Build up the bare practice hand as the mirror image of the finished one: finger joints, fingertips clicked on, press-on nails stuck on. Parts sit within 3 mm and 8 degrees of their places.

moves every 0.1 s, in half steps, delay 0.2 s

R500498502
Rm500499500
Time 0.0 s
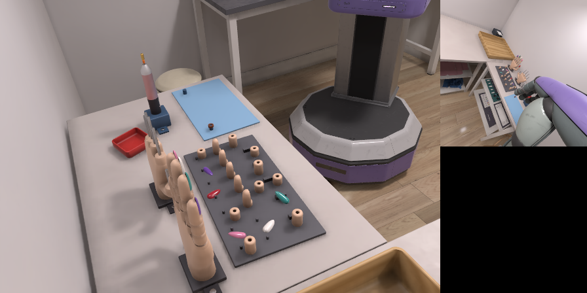C538 R582517503500600500447500415093t515490622i521603619m504605623r487605619l472601598e599485545

Ri498500500m500485501r500493502l500498501
Ri496500500m500461494r500464501l501481507
Ri495500500m501442477r501442485l504457503
Rm502448466r503438464l509439482
Rm502469470r504460461l509451468
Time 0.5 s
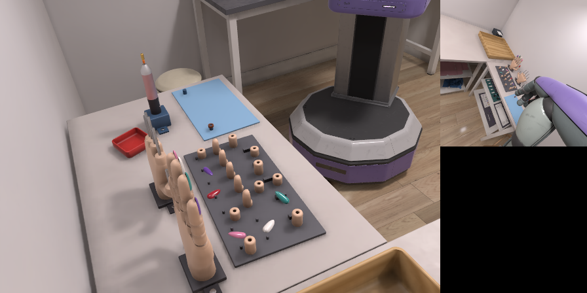C538 R582517503500600500447500415086t515490622i519603619m504579622r487584623l472591603e599485545

Ri499500500m501489483r503483471
Rm501497493r501496487l503492484
Rl502498494
R498500502r500500498
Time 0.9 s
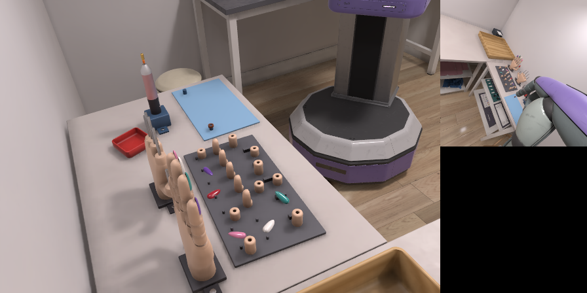C538 R582517503500600500447500415065t515490622i516603619m506537589r491532582l480534575e599485545

Rr500500498l501500498
Re500500500
Re500498502
Re500498502
hold
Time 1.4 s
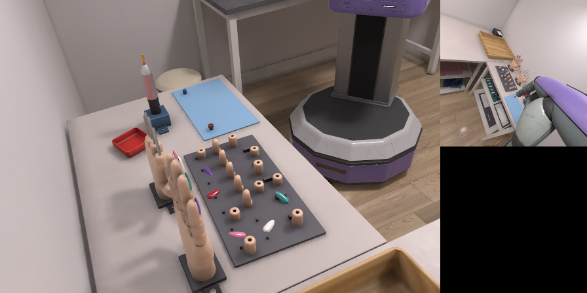C538 R582517503500600500447500415065t515490622i516603619m506536587r491532578l481532571e599485545

hold
hold
Re500498502
R499500504e502498502
Re499498504
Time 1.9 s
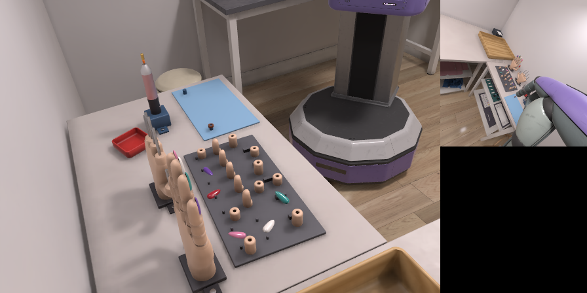C538 R582517503500600500447500415065t515490622i516603619m506536587r491532578l481532571e599485545

Re500498502
Re500498502
Re499496504
Re499496504
